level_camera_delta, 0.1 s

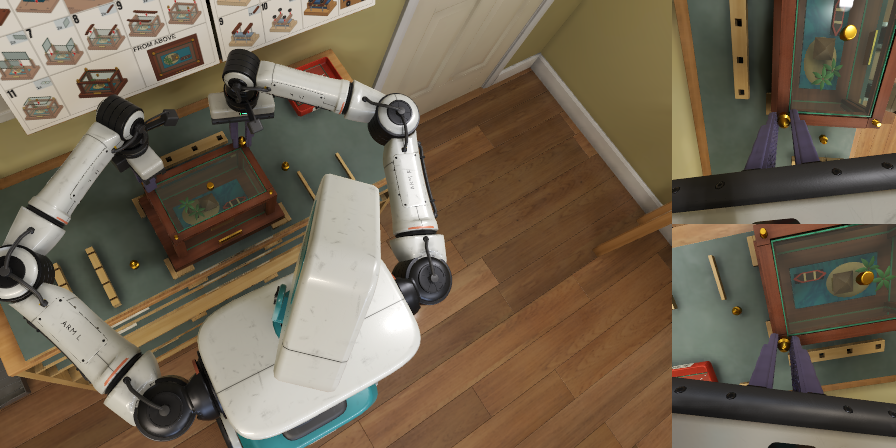R -40 1069 603, 0 100 -1, -97 0 -23, 18. L -236 1068 483, 0 100 0, 69 0 -73, 19. Base. Camera 1237, 16 92 35, 99 -17 0

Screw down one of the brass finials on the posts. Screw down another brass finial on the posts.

R500500500500549500482 L500500500500549500481 B500500500
